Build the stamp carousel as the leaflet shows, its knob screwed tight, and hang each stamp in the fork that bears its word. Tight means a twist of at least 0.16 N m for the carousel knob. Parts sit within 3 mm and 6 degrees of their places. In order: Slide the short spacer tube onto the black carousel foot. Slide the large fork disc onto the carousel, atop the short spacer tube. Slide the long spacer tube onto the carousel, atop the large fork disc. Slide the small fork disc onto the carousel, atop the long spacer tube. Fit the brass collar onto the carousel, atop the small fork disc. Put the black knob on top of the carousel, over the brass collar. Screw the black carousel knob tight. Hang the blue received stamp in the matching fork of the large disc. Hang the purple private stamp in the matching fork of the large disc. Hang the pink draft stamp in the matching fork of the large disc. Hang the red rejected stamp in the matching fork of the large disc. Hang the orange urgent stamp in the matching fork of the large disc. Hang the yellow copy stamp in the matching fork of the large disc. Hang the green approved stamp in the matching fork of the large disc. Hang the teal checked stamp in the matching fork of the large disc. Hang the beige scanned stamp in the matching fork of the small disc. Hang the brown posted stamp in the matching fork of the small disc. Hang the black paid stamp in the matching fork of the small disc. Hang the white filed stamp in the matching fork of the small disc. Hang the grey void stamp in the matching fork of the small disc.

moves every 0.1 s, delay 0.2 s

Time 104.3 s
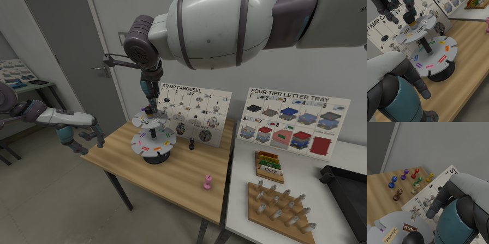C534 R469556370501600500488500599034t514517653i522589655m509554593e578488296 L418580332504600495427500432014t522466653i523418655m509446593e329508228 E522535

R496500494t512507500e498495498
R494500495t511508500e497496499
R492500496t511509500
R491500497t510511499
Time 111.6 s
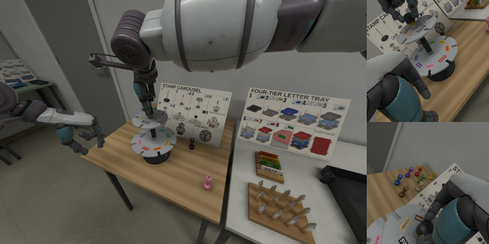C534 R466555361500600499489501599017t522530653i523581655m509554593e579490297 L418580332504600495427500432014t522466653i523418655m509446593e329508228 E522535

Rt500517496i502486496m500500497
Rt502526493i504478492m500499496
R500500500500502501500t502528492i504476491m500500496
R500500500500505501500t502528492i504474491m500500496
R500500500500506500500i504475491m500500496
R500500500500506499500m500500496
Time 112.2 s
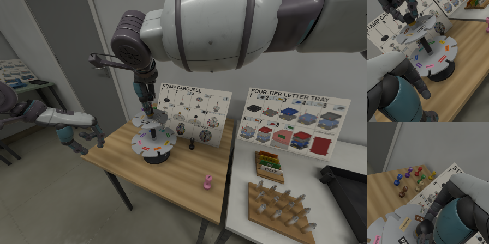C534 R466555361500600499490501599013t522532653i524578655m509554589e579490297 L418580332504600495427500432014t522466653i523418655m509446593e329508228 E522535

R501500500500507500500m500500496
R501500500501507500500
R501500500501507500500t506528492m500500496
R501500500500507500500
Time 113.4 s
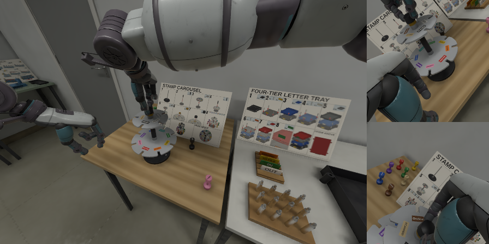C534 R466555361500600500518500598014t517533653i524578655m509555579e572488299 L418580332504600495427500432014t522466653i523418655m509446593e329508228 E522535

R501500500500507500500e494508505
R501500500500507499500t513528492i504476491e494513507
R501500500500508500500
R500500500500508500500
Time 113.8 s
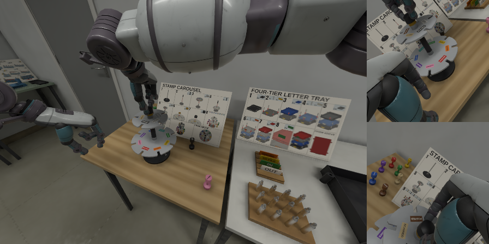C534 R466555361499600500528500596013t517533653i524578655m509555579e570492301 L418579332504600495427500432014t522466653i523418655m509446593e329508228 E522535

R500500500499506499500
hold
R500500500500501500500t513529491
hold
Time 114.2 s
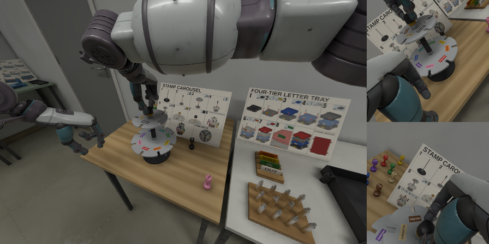C534 R466555361500600500537500593014t517533653i524578655m509555579e568495302 L418579332504600495427500432014t522466653i523418655m509446593e329508228 E522535

Rt513527492i503477492
Rt507513497i501489497
Rt499500500i500499500
Rt500499500i500501500
hold
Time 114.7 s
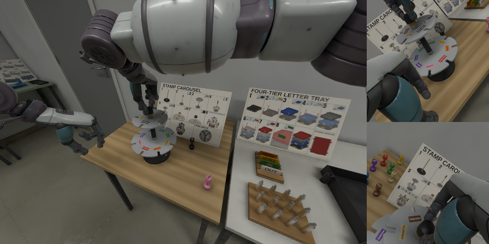C534 R466555361500600500537500593016t516531653i524579655m509555579e568495302 L418579332504600495427500432014t522466653i523418655m509446593e329508228 E522535

Rt501500500i500501500
Rt501499500
Rt502495500i499505500m500500501
Rt504493500i498509499m500499507
Rt504496500m500498509
Rt502500500i499504500m500499509
Rt501502500m500500507
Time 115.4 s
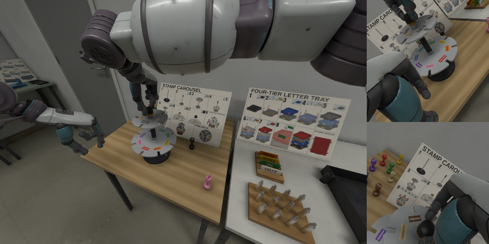C534 R466555361500600500538500593023t518526653i523585655m509555581e567494302 L418579332504600495427500432014t522466653i523418655m509446593e329508228 E522535

Rt501502500
R500500500500499500500
R500500500500496500500m500501501
R501500500500492500500
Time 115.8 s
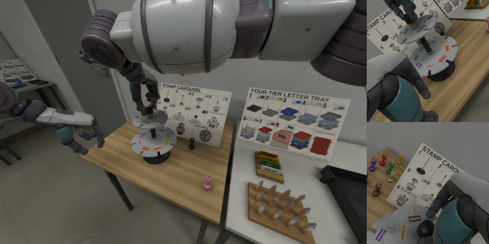C534 R466555361500600500538500593025t521526653i522589655m509554591e567494302 L418579332504600495427500432014t522466653i523418655m509446593e329508228 E522535

R501501499500489500500
R501501499500487500500
R501501499500485500500
R501501500500484501500e518506497
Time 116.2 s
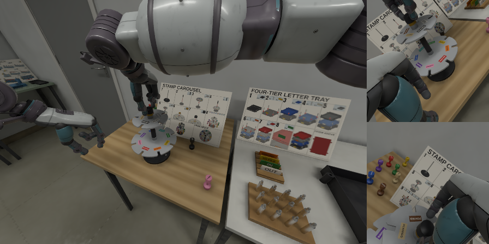C534 R467555361500600500528500596025t521527653i522589655m509554592e571496302 L418579332504600495427500432014t522466653i523418655m509446593e329508228 E522535

R501501499500484501500
R502500499501486500500
R501501500500488500500
R500501500500491501500
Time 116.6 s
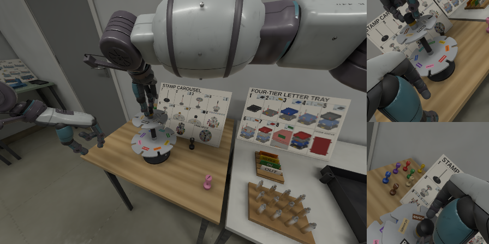C534 R467555361500600500504500600025t521527653i522589655m509554592e578498301 L418579332504600495427500432014t522466653i523418655m509446593e329508228 E522535

R501501500500494501500
hold
R500500500500499500500
hold
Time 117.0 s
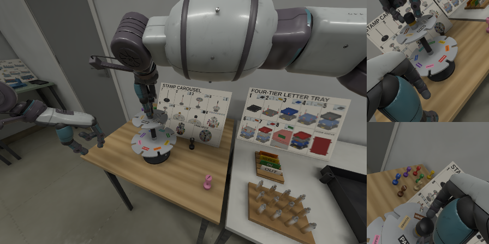C534 R467556360500600500490500599025t521527653i522589655m509554592e582501300 L418580332504600495427500432014t522466653i523418655m509446593e329508228 E522535

hold
hold
Rt500503500i500496500
Rt500504500i500495500
Rt500504500i501495500
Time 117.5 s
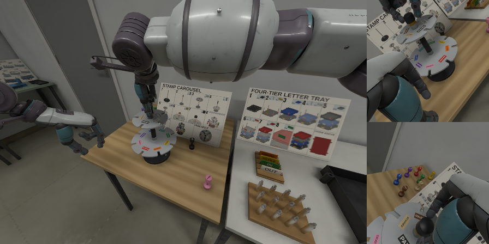C534 R467556360500600500489500599025t521527653i522589655m509554592e582501301 L418580332504600495427500432014t522466653i523418655m509446593e329508228 E522535

Rt500504500i501495500
Rt500504500i501495500
Ri500495500
Rt500499500i500499500
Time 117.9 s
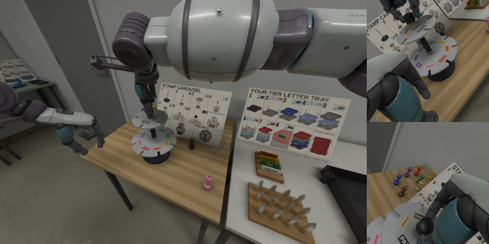C534 R467556360500600500489500599017t521531653i523583655m509554592e582501301 L418580332504600495427500432014t522466653i523418655m509446593e329508228 E522535

Rt501509498i502490497m500500499
Rt502520495i503480494m500499496
Rt502526492i504474491
R500499500500501500500m500500496
R500499500500504500500t502526492i504474491m500500496
R500499500500506500500t503525492m500500496
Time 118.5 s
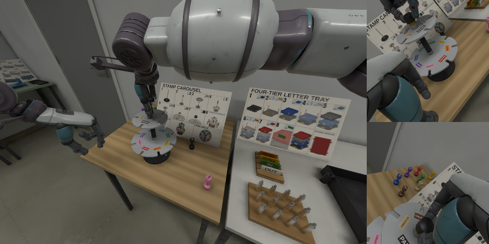C534 R467556361500600500489500599012t521535653i523580654m509554589e582501300 L418580332504600495427500432014t522466653i523418655m509446593e329508228 E522535

R500499500500507500500m500500496e493493500
R501499500500507500500
R501499499500507500500t505526492m500500496
R501499500499506500500
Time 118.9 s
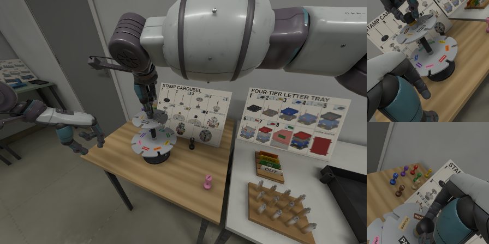C534 R467556361500600501497499600012t519535653i523579654m509554584e580500301 L418580332504600495427500432014t522466653i523418655m509446593e329508228 E522535

R501499500499504500500
R501499499500503500500t507526492i504475491m500501498
R500499499500503499500
hold
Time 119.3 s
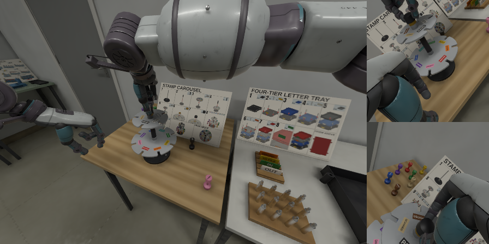C534 R467556361499600500505500600012t518535653i523579654m509554580e579499301 L418579332504600495427500432014t522466653i523418655m509446593e329508228 E522535

R500499499500502500500
R501499499500503500500
R501499500499503500500
R500499500499503500500t509526492m500501500
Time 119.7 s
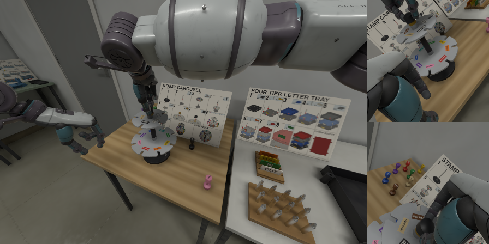C534 R467556360500600501507499600012t518535653i523579654m509555579e578498301 L418579332504600495427500432014t522466653i523418655m509446593e329508228 E522535

R500499499500503500500
hold
R499499500500502500500
R499499500499504500500
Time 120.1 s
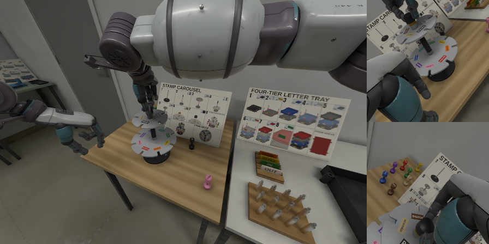C534 R467556360500600501511499599012t519535653i523579654m509556579e577498301 L418579332504600495427500432014t522466653i523418655m509446593e329508228 E522535

R499499500499506500500
R499499500500506500500
R499499500500504500500
R499498500500503500500t510526492i504477492e496494499
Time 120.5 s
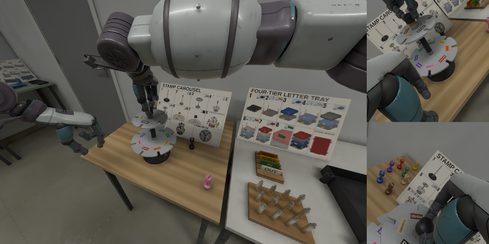C534 R467556360500600500517500599012t518535653i523578654m509556579e575498302 L418579332504600495427500432014t522466653i523418655m509446593e329508228 E522535

hold
R498499500500503499500
R498499500500503500500
R498498500500503500500
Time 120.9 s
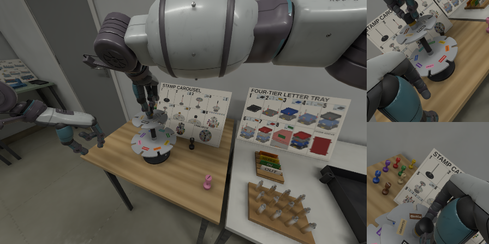C534 R468556360500600500521500598012t518535653i524578654m509556579e574496301 L418579332504600495427500432014t522466653i523418655m509446593e329508228 E522535

R498498500500503500500t511526492
hold
R498499500500502500500
R498499500500503500500t512526491
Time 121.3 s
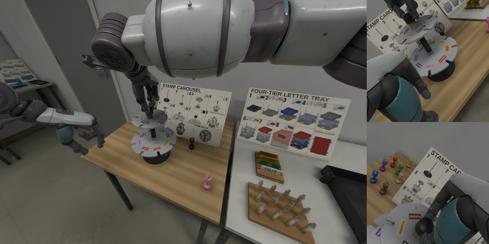C534 R468556360500600501524499597011t518535653i524578654m509556579e573496302 L418580332504600495427500432014t522466653i523418655m509446593e329508228 E522535

R498498500500503500500
R499500500500499500500
Rt513526492
hold
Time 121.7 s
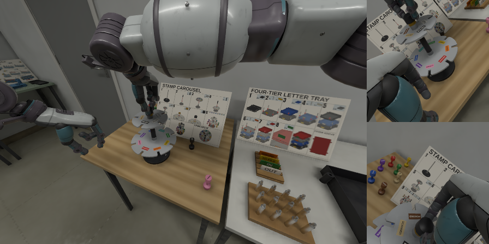C534 R468556360500600501527499596011t518536652i524578654m509556579e572496302 L418579332504600495427500432014t522466653i523418655m509446593e329508228 E522535

hold
hold
R499500500500500500500
hold
hold
